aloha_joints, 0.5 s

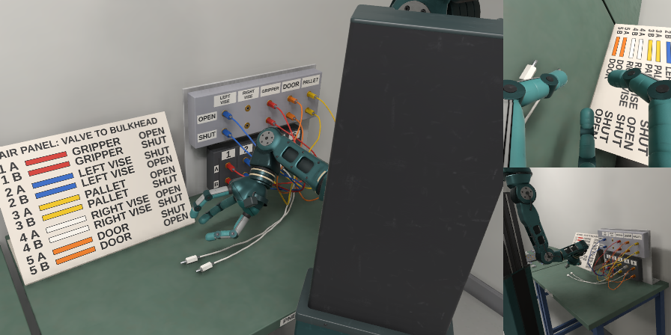R joints -57 3 93 45 -113 -16, 100 381 104, -49 71 -51, 53 71 46, 54, tips 0 -35 153, 31 18 152, -31 18 152. Torso joints 827. Base. Camera -675 63 739, 83 23 -50, 29 -96 5
[-1.002, 0.056, 1.617, 0.785, -1.965, -0.282, 0.36, 0.000, -0.035, 0.153, 0.031, 0.018, 0.152, -0.031, 0.018, 0.152, 0.827, 0.000, 0.000, 0.000]

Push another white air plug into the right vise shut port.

[-1.056, 0.152, 1.320, 0.701, -1.875, -0.414, 0.36, 0.000, -0.036, 0.152, 0.031, 0.018, 0.152, -0.030, 0.018, 0.152, 0.827, 0.000, 0.000, 0.000]
